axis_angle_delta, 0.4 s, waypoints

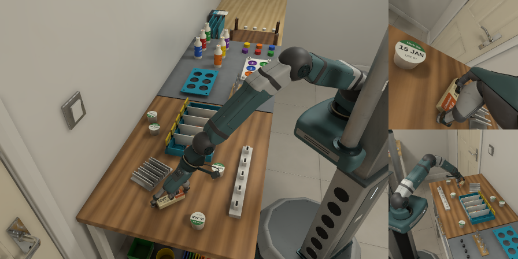R 195 687 17, 16 -2 -99, -1 100 -2, 67, tips 16 3 124, 21 42 64, 4 127 120. Base. Camera -370 969 866, 63 -41 -65, -55 -83 -1

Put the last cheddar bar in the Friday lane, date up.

position: 0.0 0.0 0.0; gripper: 5.7; thumb: 0.0 0.4 0.0; index: 0.0 -0.1 0.1; middle: 0.0 -1.2 0.4
